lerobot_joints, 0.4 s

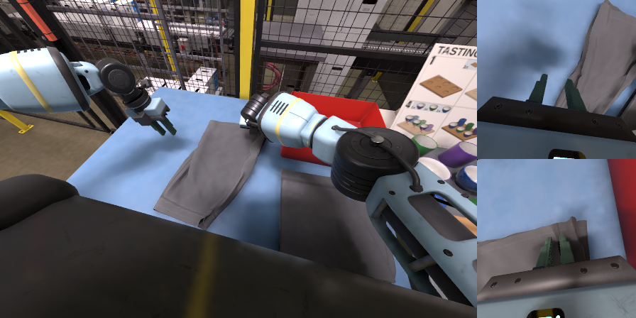R joints 108 -13 -108 40 -111 56 -117, 686 72 20, 51 3 -86, 5 -100 0, 14. L joints -48 114 64 101 101 -64 36, 514 362 103, 13 -21 -97, 7 -97 22, 36. Torso joints 408. Base. Head 14 54. Camera 183 18 503, 56 14 -81, 25 -97 0
{"right_j1.pos": 108.1, "right_j2.pos": -12.7, "right_j3.pos": -108.2, "right_j4.pos": 39.7, "right_j5.pos": -111.1, "right_j6.pos": 55.5, "right_j7.pos": -117.3, "right_grip.pos": 13, "left_j1.pos": -47.8, "left_j2.pos": 113.8, "left_j3.pos": 64.0, "left_j4.pos": 101.3, "left_j5.pos": 100.9, "left_j6.pos": -64.5, "left_j7.pos": 35.7, "left_grip.pos": 32, "t1.pos": 407.6, "forward.pos": 0.0, "left.pos": 0.0, "turn_left.pos": 0.0, "pan.pos": 14.4, "tilt.pos": 54.5}

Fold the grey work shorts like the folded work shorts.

{"right_j1.pos": 108.1, "right_j2.pos": -12.7, "right_j3.pos": -108.2, "right_j4.pos": 39.9, "right_j5.pos": -111.1, "right_j6.pos": 55.6, "right_j7.pos": -117.2, "right_grip.pos": 8, "left_j1.pos": -47.8, "left_j2.pos": 113.8, "left_j3.pos": 64.0, "left_j4.pos": 101.3, "left_j5.pos": 100.9, "left_j6.pos": -64.5, "left_j7.pos": 35.7, "left_grip.pos": 32, "t1.pos": 407.6, "forward.pos": 0.0, "left.pos": 0.0, "turn_left.pos": 0.0, "pan.pos": 14.4, "tilt.pos": 54.5}
